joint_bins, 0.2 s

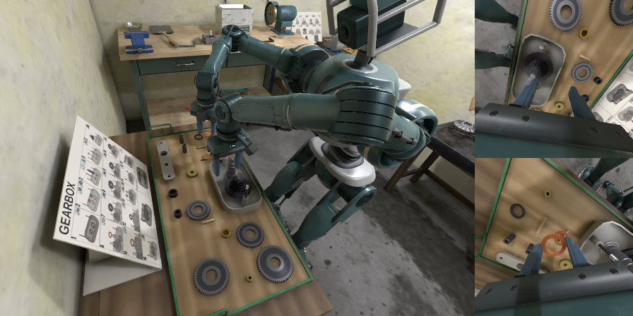R joints 105 51 -111 110 -84 78 12, 432 -219 121, 1 0 -100, -71 70 0, 47. L joints 121 14 -122 96 -60 66 -14, 438 33 167, 0 0 -100, 99 14 0, 61. Torso joints 362. Base. Camera 622 505 676, -31 -67 -68, -93 36 7

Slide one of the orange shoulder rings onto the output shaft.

132 110 138 133 135 134 115 86 116 122 123 96 130 132 128 216 129 128 128 128
